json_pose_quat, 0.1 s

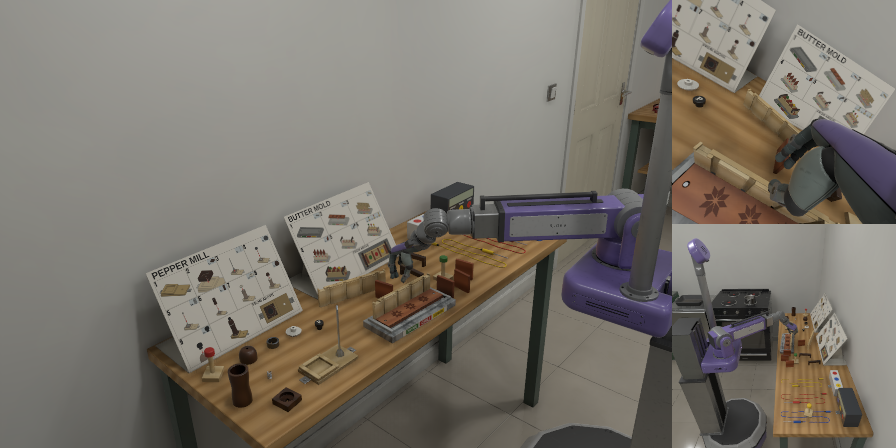R 582 352 987, 0 16 -99, 99 -15 -3, 23, tips 15 28 122, 23 66 123, 5 66 123, -8 31 78, -18 32 70. Base. Camera -365 1608 1865, 63 -66 -40, -74 -67 -5
{"arm": {"position": [0.582, 0.352, 0.987], "rotation": [0.061, -0.757, -0.648, -0.051], "gripper": 0.023, "thumb": [0.015, 0.028, 0.122], "index": [0.023, 0.066, 0.123], "middle": [0.005, 0.066, 0.123], "ring": [-0.008, 0.031, 0.078], "little": [-0.018, 0.032, 0.070]}, "base": [0.000, 0.000, 0.000]}

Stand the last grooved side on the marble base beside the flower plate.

{"arm": {"position": [0.622, 0.357, 0.995], "rotation": [0.021, -0.767, -0.642, -0.012], "gripper": 0.024, "thumb": [0.014, 0.028, 0.122], "index": [0.023, 0.067, 0.123], "middle": [0.006, 0.067, 0.123], "ring": [-0.008, 0.031, 0.077], "little": [-0.018, 0.032, 0.071]}}
